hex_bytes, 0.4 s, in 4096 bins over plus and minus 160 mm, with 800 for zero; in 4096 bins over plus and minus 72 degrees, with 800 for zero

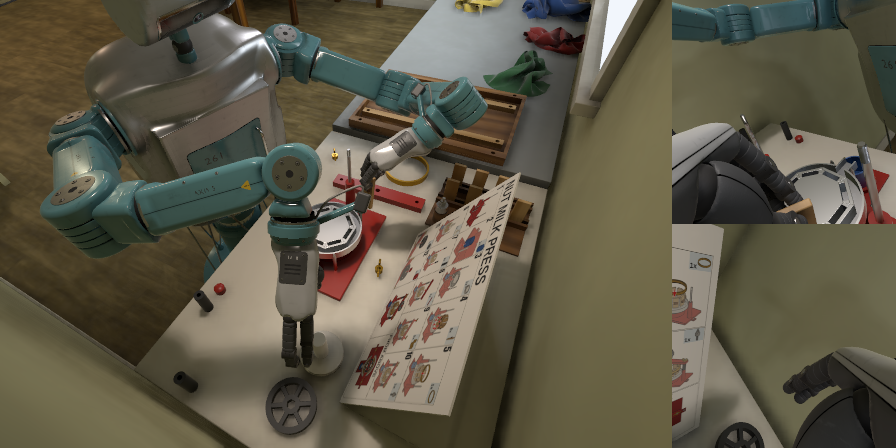R -69 486 215, 0 100 0, -13 0 -99, 96, tips 15 -12 123, 21 105 125, 4 106 125. L 40 520 539, -34 92 20, 78 16 61, 3, tips 14 -37 125, 20 -54 126, 4 -56 125. Base. Camera 1482, -5 78 63, 100 6 0

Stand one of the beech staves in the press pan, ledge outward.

8008008008008008000068008008008008008008008008008F253D9946BE896B90FFF800800800800800800800800800800800800
